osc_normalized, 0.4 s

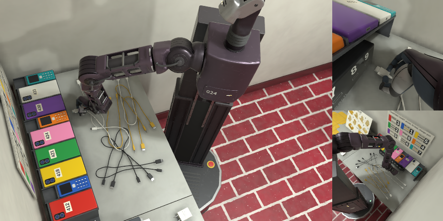R 33 -548 16, 21 -36 -91, -86 -50 0, 5, tips 15 27 91, 15 51 92, 5 38 53, -9 36 47, -19 35 43. Base. Camera 863 -229 1450, -53 4 -84, -12 99 12

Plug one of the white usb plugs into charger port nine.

[0.007, -0.012, 0.008, 0.027, 0.018, 0.000, 1.00, -0.004, -0.008, 0.003, 0.001, -0.008, -0.009, 0.000, 0.000, 0.000, 0.000, 0.000, 0.000, 0.000, 0.000, 0.000, 0.000, 0.000, 0.000]
